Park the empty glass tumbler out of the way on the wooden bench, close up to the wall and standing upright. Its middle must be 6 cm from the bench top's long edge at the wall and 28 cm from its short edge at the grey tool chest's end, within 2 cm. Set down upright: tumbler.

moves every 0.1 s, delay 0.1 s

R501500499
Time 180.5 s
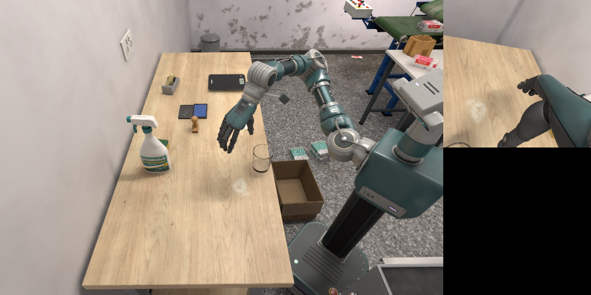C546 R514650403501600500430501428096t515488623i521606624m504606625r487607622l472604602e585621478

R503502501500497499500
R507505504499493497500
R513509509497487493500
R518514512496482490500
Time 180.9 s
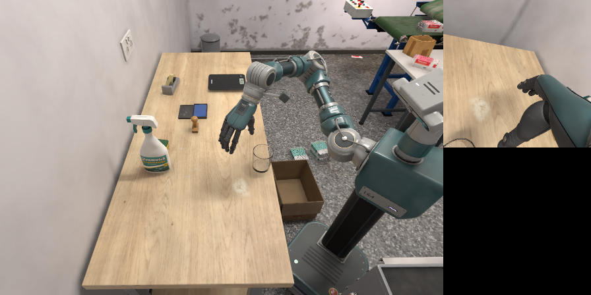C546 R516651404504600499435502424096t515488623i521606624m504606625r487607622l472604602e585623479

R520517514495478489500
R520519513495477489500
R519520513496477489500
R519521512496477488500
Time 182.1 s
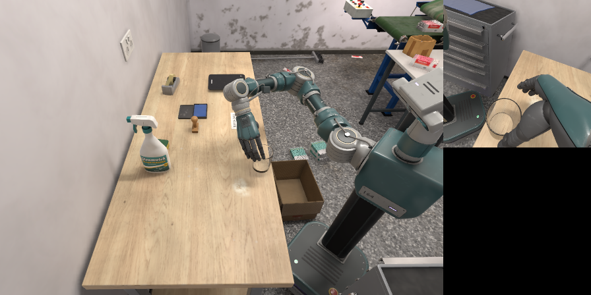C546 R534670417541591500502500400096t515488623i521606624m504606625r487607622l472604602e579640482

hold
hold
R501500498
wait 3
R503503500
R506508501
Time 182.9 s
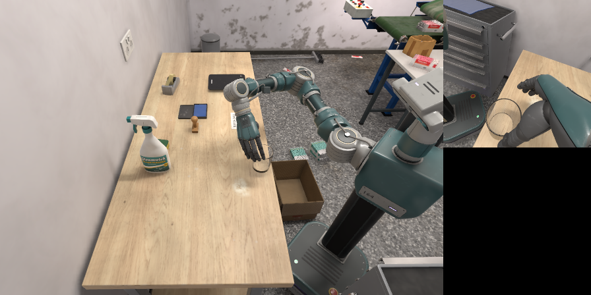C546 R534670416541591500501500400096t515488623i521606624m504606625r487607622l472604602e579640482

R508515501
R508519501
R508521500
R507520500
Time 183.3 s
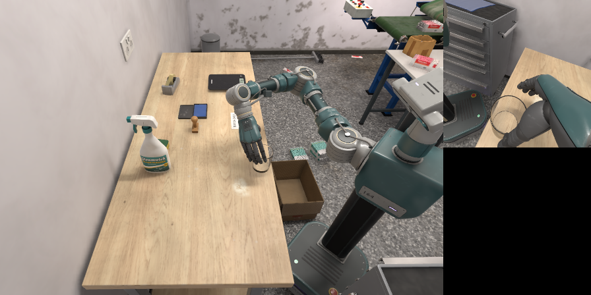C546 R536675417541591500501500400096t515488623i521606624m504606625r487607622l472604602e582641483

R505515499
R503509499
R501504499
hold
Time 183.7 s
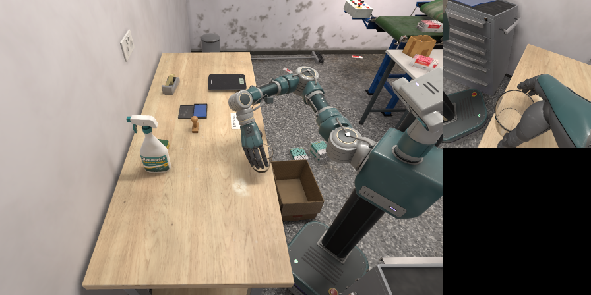C546 R539681417541591500501500400096t515488623i521606624m504606625r487607622l472604602e585641483

hold
hold
Rt500505501i500495501m500495500r500495500l500497502
hold
Rt500504501i500495501m500495500r500495500l500497502
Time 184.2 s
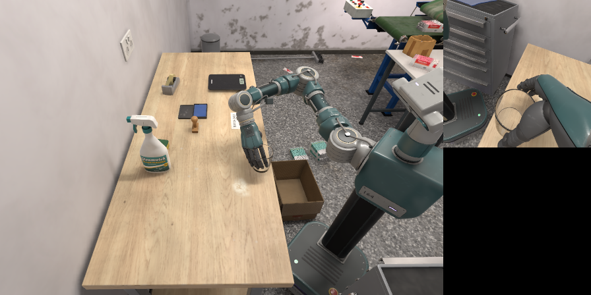C546 R538682417541591500501500400096t515491624i521603625m504604625r488604622l472603603e585641483

Rt500506500i500494500m500495500r500495500l500496502
Rt500506500m500495500r500495500
Ri500496500m500495500r500495500l500497501
Rt500505500i500495500m500495500r500495500l500499501
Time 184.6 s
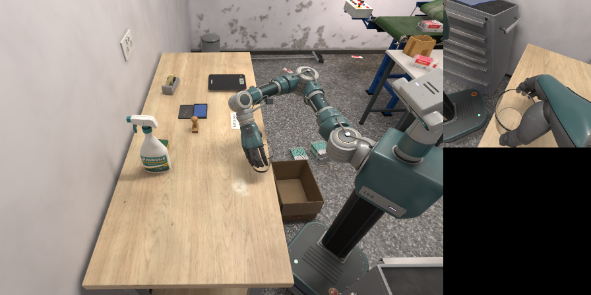C546 R538682417541591500501500400084t515498624i521595625m504598625r488598622l472598605e585641483

Rt500506500i500495500m500495500r500495500
Rt500506500m500495500r500495500l500497502
Rt500506500i500495500m500495500r500495500l500499500
Rt500501500i501500500m500495500r500495500l501497501
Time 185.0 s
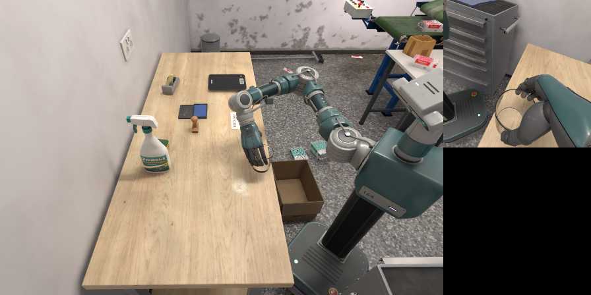C546 R538682417541591500501500400074t515502624i521591625m504592625r488591622l472596606e585641483

Ri500501500m500499500r500495500l501495502
Rt500512501i500495501m500498500l500494502
Rt501525499i499488500m500495499
Rt502533497i499483500m500492500
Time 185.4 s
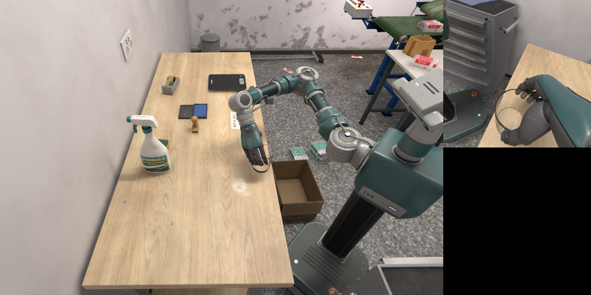C546 R538682417541591500501500400072t515503624i521591626m504590625r488586622l473589609e585641483

Rm500491499
R499497497i500482499m500490499r500499500
R495491494
R486485488500504500500
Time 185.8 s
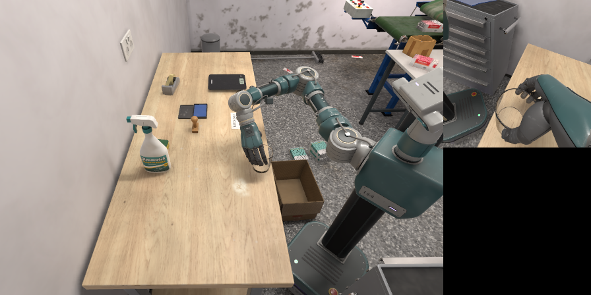C546 R538681417541591500501500400070t515506625i521591625m504591625r488586622l473587610e584641483

R476481480500512501500
R468482473500519501500
R464484471500523500500
R462488472500525500500
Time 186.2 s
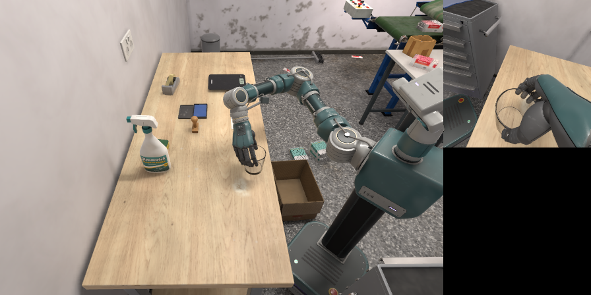C546 R528675408540592493483500401070t515505625i521591625m504591625r488585622l473587610e578640482

R461490473500526500500
R461492474500526500500
R460493475500525501500
R459494477500525501500
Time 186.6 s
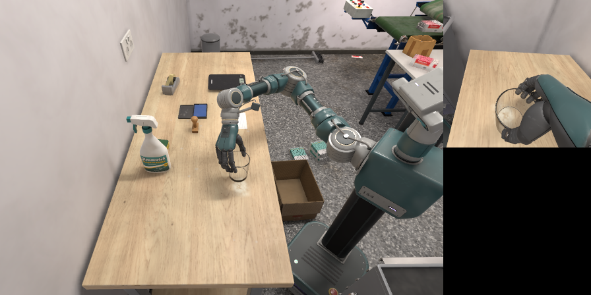C546 R512671397536591480450501413070t515506625i521591625m504591625r488585622l473587610e570638478

R458494478499526501500
R457495479499526501500
R457495480500526501500
R456496482500526501500
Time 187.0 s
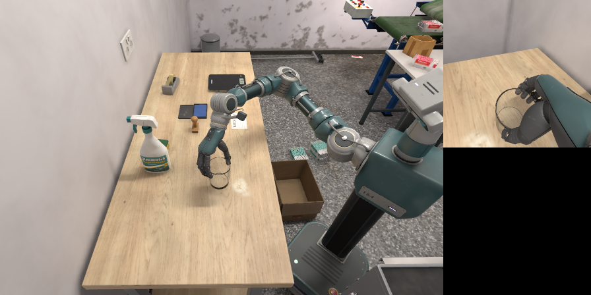C546 R494670388527591469423501436070t515506625i521591625m504591625r488585622l473587610e562636474

R456496483500526501500
R455497485500526501500
R455498486500526500500
R454499488500526501500
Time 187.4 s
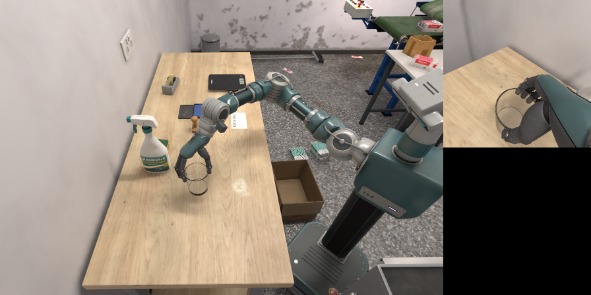C546 R475669381514591462406501467070t515506625i521591625m504591625r488585622l473587610e551638467

R454499489500526501500
R454500491500526501500
R454501493500526500500
R453501494500526500500
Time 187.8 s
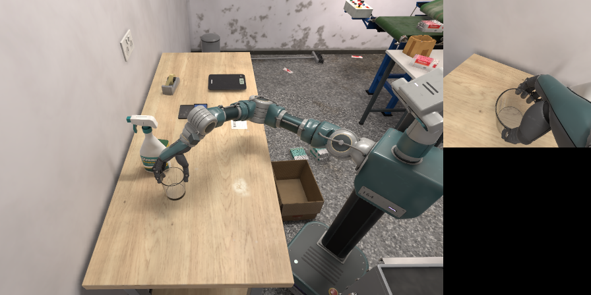C546 R456670376500591459400501502070t515506625i521591625m504591625r488585622l473588610e536655454

R454501495501526501500
R454502496501526501500
R454503498501526501500
R455505499501526501500
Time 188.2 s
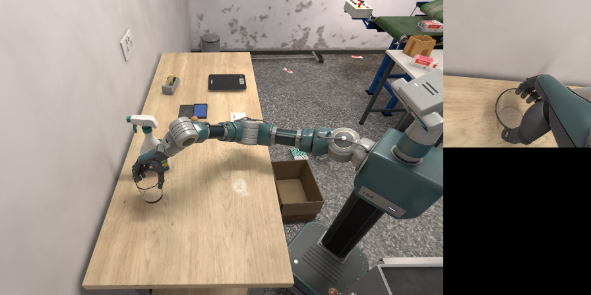C546 R436671374487591462407502536070t515505625i521591625m504591625r488585622l473588610e524666433

R456507501501526501500
R460509502501521501500
R465510503501514501500
R475509503501507501500
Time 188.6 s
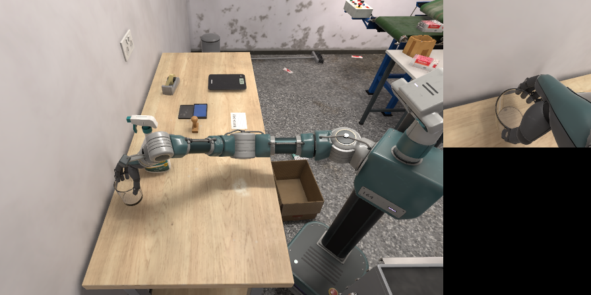C546 R417675374476592468423501563070t515506625i521591625m504591625r488585622l473588610e519664412

R485508502501503501500
R494505502
R499501501
Rt501529496i500482500
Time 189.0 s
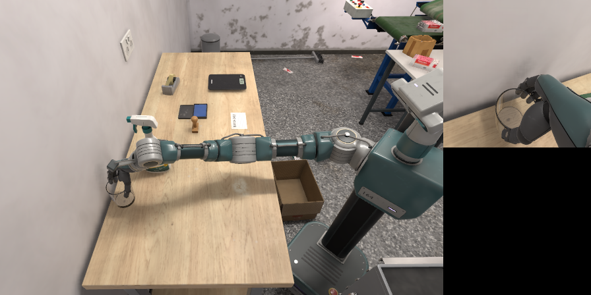C546 R411679375474592470425501566070t515506625i521591625m504591625r488585622l473588610e518660403

hold
hold
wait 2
R504497501
hold
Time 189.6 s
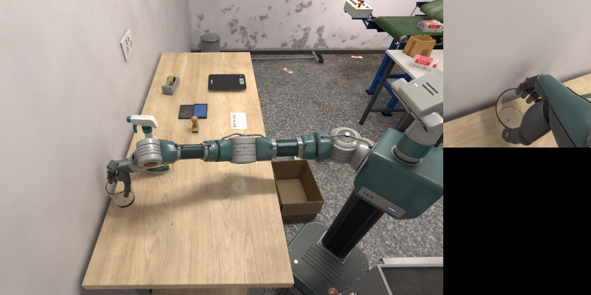C546 R411679375474592470425500566070t515506624i521591625m504591625r488585622l473588610e518660402

hold
hold
hold
R504499499
R505501498
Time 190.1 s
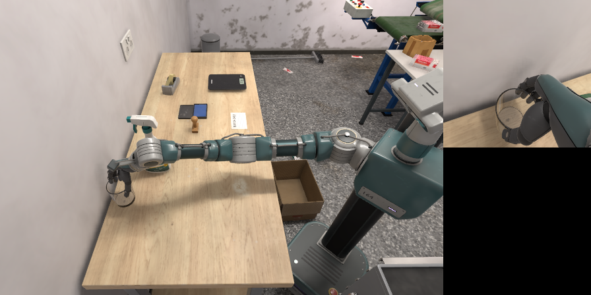C546 R411679375474592470425500566070t515506624i521591625m504591625r488586622l473588610e518660403

R505502498t502529497r500496500
R505502498
R506503497
R505503497
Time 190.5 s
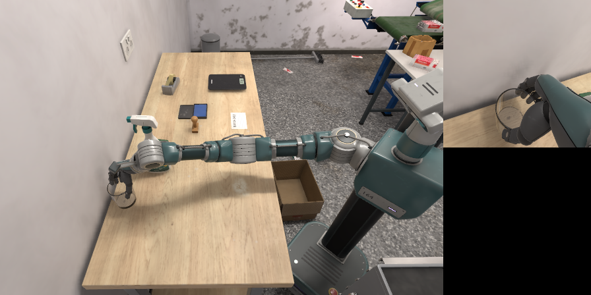C546 R412680374474592470425500566070t515506624i521591625m504591625r488585622l473588610e518662404

R504503499
R503503500
R502504500
R502504500
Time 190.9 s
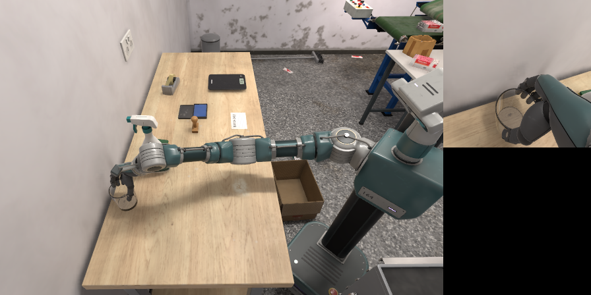C546 R413682373474592470425500566070t515505624i521591625m504591625r488584622l473588610e518664405

R502498500i499482500r500499500
hold
hold
hold
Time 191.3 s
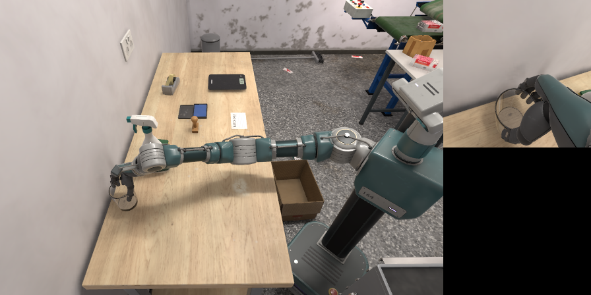C546 R413682373474592470425500566070t515505624i521591625m504591625r487584622l473588610e518663404

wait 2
R502499501t501520499i500488500m500494500
R502498501t500505500i500497500m500499500r500499500
Rt500499500i500501500m500501500r500501500l500501500
Rt500499500i500502500m500502500r500502500l500502500
R502497500t500499500i500502500m500502500r500503500l500502499
R503496500t500499500i500503500m500503500r500503500l500502499
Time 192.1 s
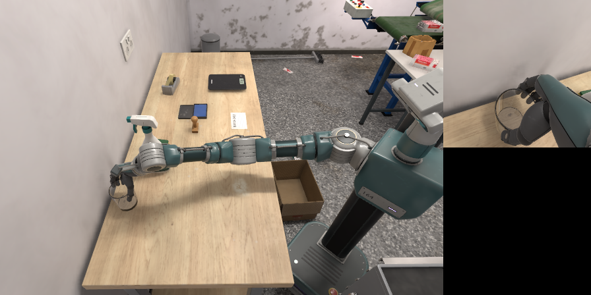C546 R413682373474592470425500566074t515503624i521592625m504592625r487585622l472589609e518663404

R503492501t500492500i500506500m500506500r500510500l500508497
R504485503t500487499i500508500m500511500r500513500l500510496
R508473504t500487498i500508500m500511500r500515500l499513494
R514462505t500492499i500507499
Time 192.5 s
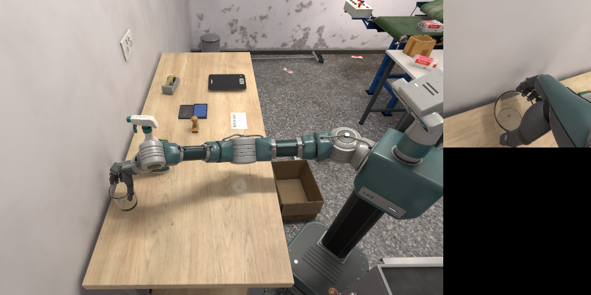C546 R413679374474592470425500567089t515495624i521599625m504599625r487595622l473593608e518662404

R521459504r500507500l499507497
R527462502l499506497
R534469499t500501500l499506497
R537475496
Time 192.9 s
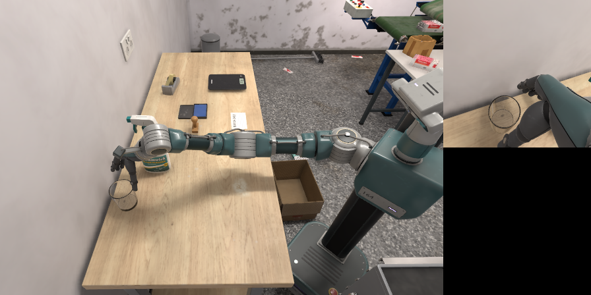C546 R420664375473592470425500567096t515487623i521606624m504606625r487606622l472600604e518659408

R532483495
R523490496
R513496498
R506498499
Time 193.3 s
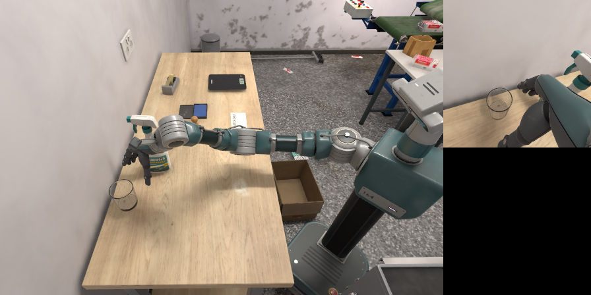C546 R432657374473592470425500567096t515488623i521606624m504606625r487607622l472604602e518661413

hold
hold
hold
hold
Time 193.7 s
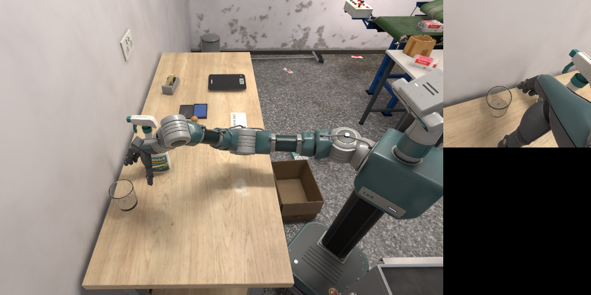C546 R433656374474592470425500566096t515488623i521606624m504606625r487607622l472604602e519661413

hold
hold
hold
hold
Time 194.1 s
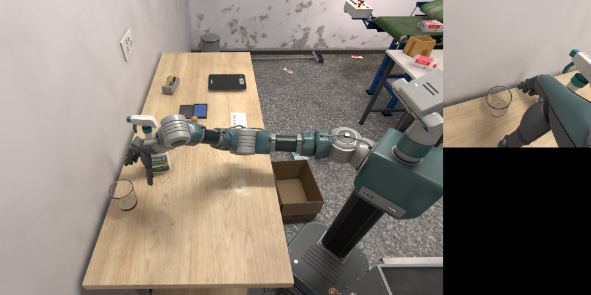C546 R433656373474592470425500566096t515488623i521606624m504606625r487607622l472604602e519661413

hold
hold
hold
hold
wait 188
done
